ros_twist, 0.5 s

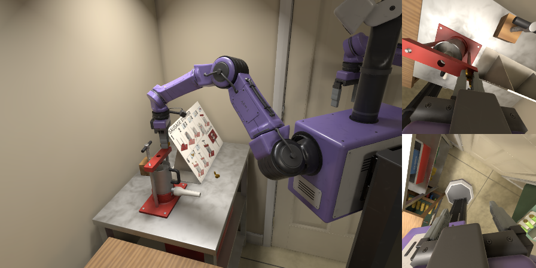R 300 -221 378, 0 0 -100, 0 -100 0, 94. L 537 474 236, 0 0 -100, 91 -41 0, 16. Base. Camera -395 618 722, 86 -28 -43, -34 -94 -6

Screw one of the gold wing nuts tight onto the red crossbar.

right_twist: {linear: {x: 0.000, y: 0.000, z: 0.000}, angular: {x: 0.00, y: 0.00, z: 0.00}}
right_gripper: {position: 0.094}
left_twist: {linear: {x: 0.000, y: 0.000, z: 0.000}, angular: {x: 0.00, y: 0.00, z: 0.00}}
left_gripper: {position: 0.042}
cmd_vel: {linear: {x: 0.000, y: 0.000}, angular: {z: 0.000}}
